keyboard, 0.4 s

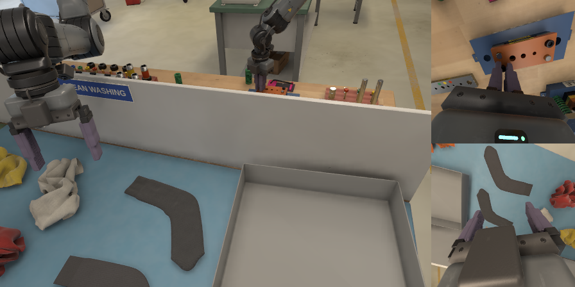R -300 342 376, 4 97 -24, -99 0 -16, 94. L 124 641 1051, 0 100 0, 72 0 -70, 11. Base. Camera 727, -6 66 75, 100 9 0

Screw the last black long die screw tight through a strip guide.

L> d1 e48 x11
